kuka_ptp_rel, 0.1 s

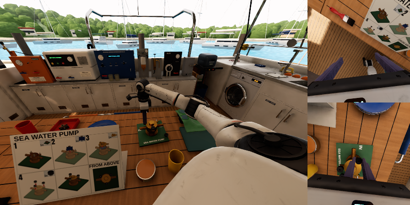R joints 60 47 -49 71 -115 99 142, 542 -401 110, 0 0 -100, 79 -61 0, 25. L joints 115 49 -100 95 -72 98 -134, 469 260 310, 0 0 -100, 0 -100 0, 128. Torso joints 366. Base. Head -46 33. Camera 132 -64 596, 58 -61 -54, -72 -69 0

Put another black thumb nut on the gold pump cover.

R: GRIP(39.7)
